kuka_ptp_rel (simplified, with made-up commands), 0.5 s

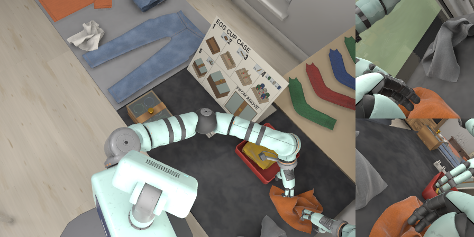R joints 67 36 -16 52 131 -133 -40, 600 -231 76, -1 4 -100, -29 96 4, 37, tips 12 15 104, 18 64 105, 3 65 105. L joints 86 20 -55 57 122 -82 -28, 574 -76 96, -1 -3 -100, 13 99 -3, 47, tips 13 -9 105, 18 -69 105, 4 -69 106. Torso joints 170. Base. Camera 117 -147 1228, 19 39 -90, 90 -43 0

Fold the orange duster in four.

R: PTP_REL {A1 0.20, A2 -0.08, A3 -0.18, A4 -0.71, A5 0.57, A6 -0.77, A7 -0.45}
R: GRIP(48.0)
R: SET_thumb({thumb_x -0.1, thumb_y -1.6, thumb_z 0.0})
R: SET_index({index_x -1.0, index_y 0.7, index_z 0.0})
R: SET_middle({middle_x 0.0, middle_y 0.7, middle_z 0.0})
L: PTP_REL {A1 0.18, A2 -1.47, A3 0.31, A4 -2.31, A5 0.09, A6 -0.54, A7 -0.83}
L: GRIP(47.4)
SET_base({forward -0.1, left 0.2, turn_left 0.05})
